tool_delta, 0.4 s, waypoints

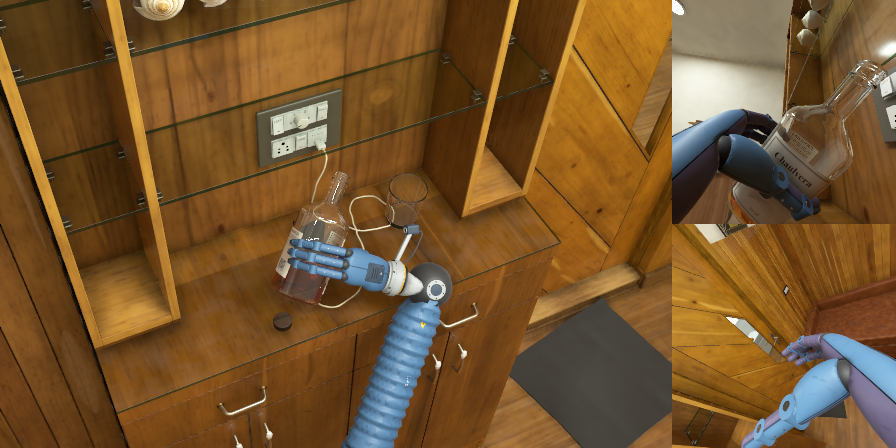R 766 777 764, -59 30 75, 81 27 52, 116, tips 15 -27 139, 23 111 142, 6 111 142, -11 111 137. L -13 1207 955, -90 19 40, 39 76 52, 87, tips 16 13 141, 22 -88 142, 5 -89 142, -11 -89 138. Camera 1331, 3 76 64, 100 -3 0

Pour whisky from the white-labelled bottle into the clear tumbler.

R500500500500500500500 L520522468504496524486t500463503i499523497m501514498r500507500
